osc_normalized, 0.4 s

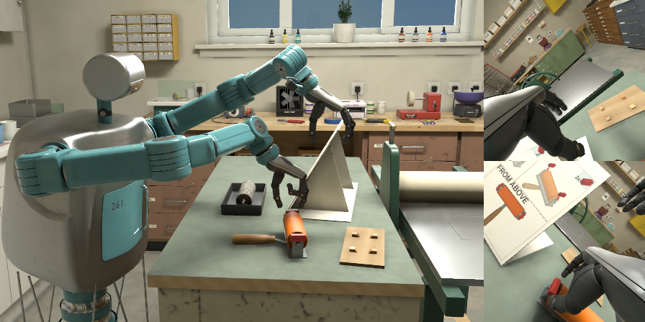R 585 134 81, 0 0 -100, 94 34 0, 26, tips 16 18 124, 16 75 125, 7 44 68. L 678 174 255, 0 0 -100, -95 -32 0, 68, tips 15 -5 125, 21 -88 126, 4 -88 126. Base. Camera 937 -1165 511, -34 91 -23, 94 35 -1

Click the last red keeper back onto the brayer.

[-0.154, -0.067, -0.049, 0.000, 0.000, 0.000, 0.43, 0.000, 0.000, 0.000, 0.000, 0.000, 0.000, -0.006, 0.002, 0.019, 0.000, 0.000, 0.000, 0.000, 0.000, 0.000, -0.42, 0.000, 0.000, 0.000, 0.000, 0.000, 0.000, 0.000, 0.000, 0.000, 0.000, 0.000, 0.000]
